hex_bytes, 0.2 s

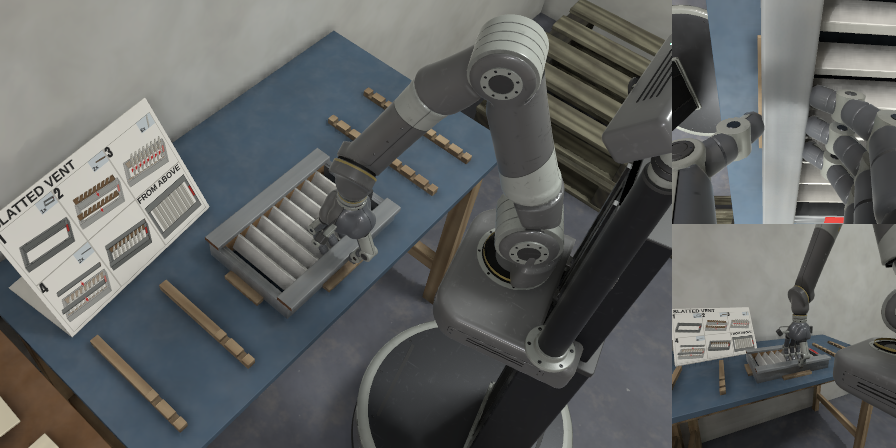R 94 1325 882, -2 100 2, -75 -2 66, 36, tips 0 -30 175, 30 30 178, 0 30 178, -30 30 178. Camera 1392, 5 81 58, 100 -6 0

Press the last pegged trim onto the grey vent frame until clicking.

7FF7FF84B800800800DBB800800800800800800800800800800800800
